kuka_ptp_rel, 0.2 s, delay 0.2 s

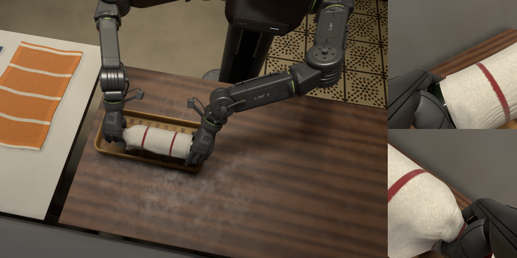R joints 92 68 -98 89 -102 45 -150, 605 -383 92, 7 12 -99, 100 -3 6, 0, tips 14 29 102, 18 46 104, 3 38 103, -10 40 102, -24 67 92. L joints 100 -3 -109 68 71 -51 93, 607 -158 105, -1 -33 -94, -100 -2 1, 74, tips 15 7 103, 16 -89 104, 2 -70 106, -14 -64 103, -24 -71 92. Torso joints 679. Base. Camera 900 -110 973, -39 -5 -92, -19 98 2

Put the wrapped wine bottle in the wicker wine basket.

R: PTP_REL {A1 0.03, A2 0.23, A3 0.01, A4 0.08, A5 0.12, A6 0.04, A7 -0.22}
R: GRIP(0.3)
L: PTP_REL {A1 -1.01, A2 0.16, A3 1.68, A4 0.19, A5 -1.46, A6 -1.23, A7 -0.32}
L: GRIP(59.3)
